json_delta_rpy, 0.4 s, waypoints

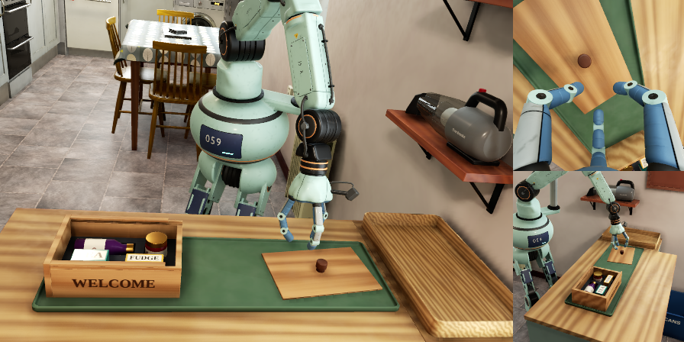R 426 384 815, 21 11 -97, 91 -40 15, 51, tips 0 -34 146, 29 17 146, -29 17 146. Base. Camera 1280 524 1365, -86 -28 -43, -36 92 13

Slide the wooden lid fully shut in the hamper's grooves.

{"arm": {"position": {"x": -22.0, "y": 46.1, "z": -21.1}, "rotation": {"roll": -0.5, "pitch": -1.4, "yaw": 0.3}, "thumb": {"thumb_x": 0.0, "thumb_y": 0.2, "thumb_z": 0.0}, "index": {"index_x": 0.4, "index_y": 0.1, "index_z": 0.1}, "middle": {"middle_x": -0.4, "middle_y": 0.1, "middle_z": 0.1}}, "base": {"forward": -0.1, "left": 0.0, "turn_left": 0.0}}
